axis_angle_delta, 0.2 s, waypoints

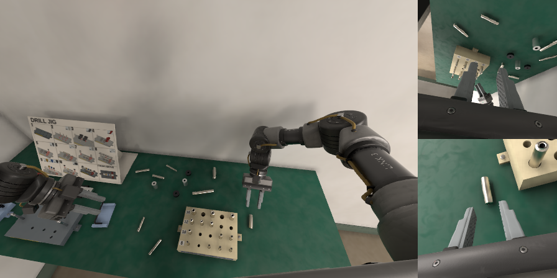R 371 -210 56, -63 16 -76, 25 97 0, 35. L 351 330 211, 0 -57 -82, 100 0 0, 30. Base. Camera 130 -6 726, 68 -5 -73, -8 -100 0

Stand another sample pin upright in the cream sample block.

right position: -2.2 0.6 -2.6; rotation: 0.55 -0.70 0.45 0.1; gripper: 3.1
left position: 0.0 0.0 0.0
base: 0.0 0.0 0.0
